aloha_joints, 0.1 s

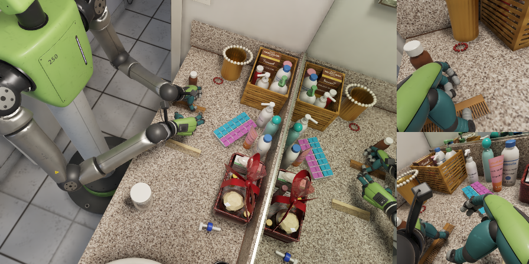R joints 29 12 -48 97 45 -48 48, 486 148 131, -25 74 -62, 95 31 -1, 78, tips 15 0 124, 24 93 125, 6 93 125, -10 40 66, -21 39 59. L joints 2 12 -18 108 -33 -97 115, 482 284 26, 47 3 -88, 6 -100 0, 31, tips 16 -15 107, 16 -79 108, 6 -44 75, -10 -40 66, -21 -39 60. Camera 697 -452 1166, -12 46 -88, 92 39 8
[0.039, 0.203, -0.321, 1.887, -0.576, -1.689, 2.014, 0.32, 0.016, -0.015, 0.107, 0.016, -0.079, 0.108, 0.006, -0.044, 0.075, -0.010, -0.040, 0.066, -0.021, -0.039, 0.060, 0.506, 0.208, -0.843, 1.686, 0.787, -0.843, 0.841, 0.81, 0.015, 0.000, 0.124, 0.024, 0.093, 0.125, 0.006, 0.093, 0.125, -0.010, 0.040, 0.066, -0.021, 0.039, 0.059]

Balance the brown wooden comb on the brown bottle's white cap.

[-0.015, 0.182, -0.352, 1.940, -0.627, -1.725, 2.044, 0.32, 0.016, -0.016, 0.108, 0.016, -0.079, 0.108, 0.006, -0.044, 0.075, -0.010, -0.040, 0.065, -0.021, -0.039, 0.060, 0.506, 0.208, -0.843, 1.686, 0.787, -0.843, 0.841, 0.81, 0.015, 0.000, 0.124, 0.024, 0.093, 0.125, 0.006, 0.093, 0.125, -0.010, 0.040, 0.066, -0.021, 0.039, 0.060]
